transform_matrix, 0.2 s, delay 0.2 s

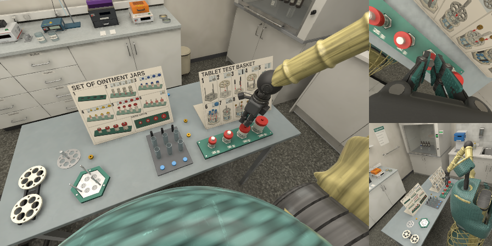R 492 -468 1000, 8 4 -100, 42 -91 0, 13. Base. Head -20 51. Camera 122 -27 1602, 59 -21 -78, -34 -94 0
matrix: 0.905 0.417 0.079 0.492 0.415 -0.909 0.039 -0.468 0.088 -0.003 -0.996 1.000; gripper: 0.013
base: 0.000 0.000 0.000
head: -0.343 0.895

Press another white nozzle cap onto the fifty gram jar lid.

matrix: 0.908 0.418 0.015 0.484 0.418 -0.909 0.001 -0.472 0.014 0.006 -1.000 0.992; gripper: 0.000
